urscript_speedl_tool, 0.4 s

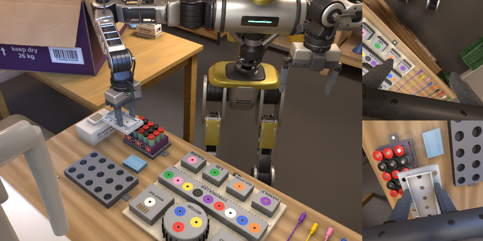R -175 663 859, -1 100 0, -63 -1 -78, 45. L 334 475 750, 0 100 0, 100 0 -7, 110. Base. Camera 797, 0 62 79, 100 -1 0

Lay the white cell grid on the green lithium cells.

speedl(in_tool([0.110, -0.120, 0.045, 0.00, 0.00, 0.00]), a=5) # right
rq_move(163) # right
speedl(in_tool([0.000, 0.000, 0.000, 0.00, 0.00, 0.00]), a=5) # left
rq_move(0) # left
set_base([0.000, 0.000, 0.000])
